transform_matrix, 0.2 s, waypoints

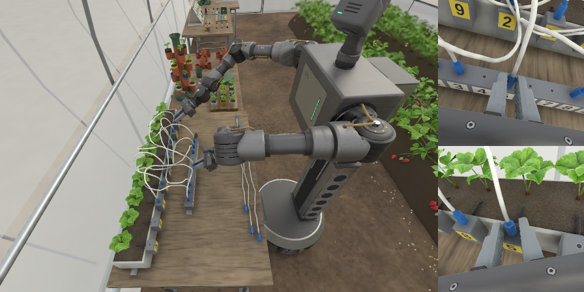R 729 -279 121, 79 34 -51, 40 -92 0, 23. L 605 46 87, 82 -2 -57, -2 -100 0, 12. Base. Camera 474 627 884, 1 -66 -75, -100 3 -4
right matrix: 0.468 0.399 0.788 0.729 0.203 -0.917 0.344 -0.279 0.860 -0.001 -0.510 0.121; gripper: 0.023
left matrix: 0.575 -0.020 0.818 0.605 -0.013 -1.000 -0.016 0.046 0.818 -0.002 -0.575 0.087; gripper: 0.012
base: 0.000 0.000 0.000

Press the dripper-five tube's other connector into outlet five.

right matrix: 0.473 0.399 0.786 0.728 0.207 -0.917 0.341 -0.279 0.857 0.001 -0.516 0.120
left matrix: 0.580 -0.025 0.814 0.620 -0.020 -1.000 -0.017 0.047 0.814 -0.006 -0.581 0.084; gripper: 0.000
